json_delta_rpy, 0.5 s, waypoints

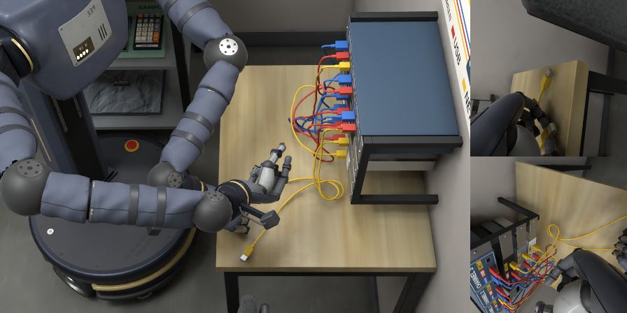R 624 1 232, -14 98 12, 26 15 -95, 14, tips 15 26 124, 15 68 125, 6 44 74, -10 40 66, -22 39 60. L 549 -67 0, 1 50 -86, -100 2 0, 3, tips 18 -33 106, 19 -59 108, 7 -44 72, -10 -40 64, -21 -39 58. Camera 1019 -656 1394, -34 43 -84, 81 58 -3

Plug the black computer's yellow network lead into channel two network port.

{"right": {"position": {"x": 0.1, "y": 0.2, "z": 0.1}, "thumb": {"thumb_x": -0.2, "thumb_y": -0.2, "thumb_z": 0.7}, "index": {"index_x": -0.8, "index_y": 0.2, "index_z": 0.5}, "middle": {"middle_x": 0.1, "middle_y": 0.1, "middle_z": 0.4}, "ring": {"ring_x": 0.0, "ring_y": 0.0, "ring_z": 0.2}, "little": {"little_x": 0.3, "little_y": 0.0, "little_z": -0.8}}, "left": {"position": {"x": -1.0, "y": 5.5, "z": 31.8}, "rotation": {"roll": 5.4, "pitch": 3.1, "yaw": -11.3}, "grip": 0.00, "thumb": {"thumb_x": 0.3, "thumb_y": -5.8, "thumb_z": -2.5}, "index": {"index_x": 1.0, "index_y": 7.7, "index_z": -3.3}, "middle": {"middle_x": 0.0, "middle_y": 0.0, "middle_z": -5.7}, "ring": {"ring_x": 0.1, "ring_y": -0.4, "ring_z": -5.6}, "little": {"little_x": 0.7, "little_y": -0.5, "little_z": -3.8}}}
